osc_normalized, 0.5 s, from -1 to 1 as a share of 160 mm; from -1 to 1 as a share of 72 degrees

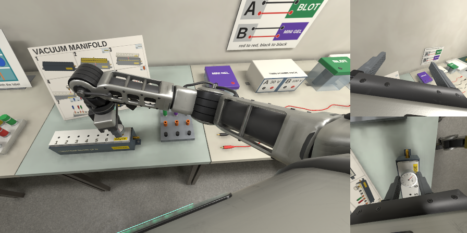R 413 87 116, 0 0 -100, -100 9 0, 39. L 427 88 612, 75 -66 -7, -66 -74 -13, 110. Base. Head -18 54. Camera 110 -23 538, 56 -18 -81, -31 -95 0

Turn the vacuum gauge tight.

[0.000, 0.000, -0.009, 0.000, 0.000, -0.003, 0.10, 0.000, 0.000, 0.000, 0.000, 0.000, 0.000, -1.00, 0.000, 0.000, 0.000, 0.000, 0.000]
